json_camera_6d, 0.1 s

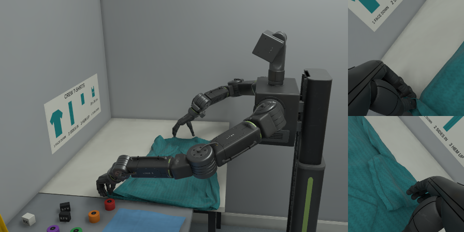R 52 100 1777, 2 94 33, -100 4 -5, 81, tips 13 -10 103, 17 89 104, 3 89 105, -11 90 102, -23 88 86. L -267 310 1373, -9 90 43, 78 33 -54, 0, tips 12 -32 104, 18 -41 105, 3 -40 106, -11 -38 102, -23 -40 92. Base. Camera 775, -3 -94 -34
{"right": {"position": [0.052, 0.100, 1.777], "rotation": [0.059, 0.330, -0.942, -0.998, 0.038, -0.049], "gripper": 0.081, "thumb": [0.013, -0.010, 0.103], "index": [0.017, 0.089, 0.104], "middle": [0.003, 0.089, 0.105], "ring": [-0.011, 0.090, 0.102], "little": [-0.023, 0.088, 0.086]}, "left": {"position": [-0.267, 0.310, 1.373], "rotation": [0.625, -0.285, 0.727, 0.776, 0.332, -0.537], "gripper": 0.000, "thumb": [0.012, -0.032, 0.104], "index": [0.018, -0.041, 0.105], "middle": [0.003, -0.040, 0.106], "ring": [-0.011, -0.038, 0.102], "little": [-0.023, -0.040, 0.092]}, "base": [0.000, 0.000, 0.000]}

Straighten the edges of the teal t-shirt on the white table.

{"right": {"position": [0.054, 0.111, 1.819], "rotation": [-0.049, 0.343, -0.938, -0.998, 0.007, 0.054], "gripper": 0.081, "thumb": [0.013, -0.010, 0.103], "index": [0.017, 0.088, 0.104], "middle": [0.003, 0.089, 0.105], "ring": [-0.011, 0.090, 0.102], "little": [-0.023, 0.088, 0.086]}, "left": {"position": [-0.267, 0.310, 1.373], "rotation": [0.625, -0.285, 0.727, 0.776, 0.332, -0.536], "gripper": 0.000, "thumb": [0.017, -0.064, 0.086], "index": [0.016, -0.023, 0.096], "middle": [0.005, -0.028, 0.100], "ring": [-0.011, -0.038, 0.102], "little": [-0.023, -0.040, 0.092]}, "base": [0.000, 0.000, 0.000]}
